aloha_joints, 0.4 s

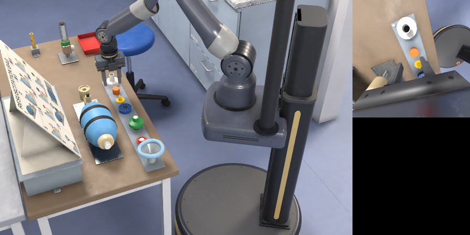R joints 6 48 80 1 53 -124, 556 -47 77, 0 1 -100, -88 -47 0, 47. Torso joints 507. Base. Camera 36 1440 1214, 13 -75 -65, -99 -17 -1
[0.100, 0.835, 1.389, 0.016, 0.923, -2.167, 0.43, 0.507, 0.000, 0.000, 0.000]

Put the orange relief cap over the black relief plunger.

[0.132, 0.872, 1.412, 0.012, 0.863, -2.263, 0.43, 0.507, 0.000, 0.000, 0.000]
